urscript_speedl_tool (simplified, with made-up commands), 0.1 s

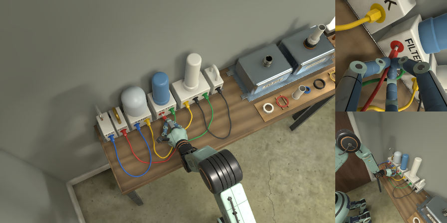R -6 1350 474, -38 46 80, 68 -44 58, 2, tips 0 -9 146, 6 3 144, -8 6 147. Base. Camera 1414, 0 93 36, 100 1 0

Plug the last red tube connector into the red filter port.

speedl(in_tool([0.010, 0.002, 0.023, 0.00, 0.00, 0.00]), a=5)
rq_move(255)
set_thumb([0.000, 0.000, 0.000])
set_index([0.000, 0.000, 0.000])
set_middle([0.000, 0.000, 0.000])
set_base([0.000, 0.000, 0.00])
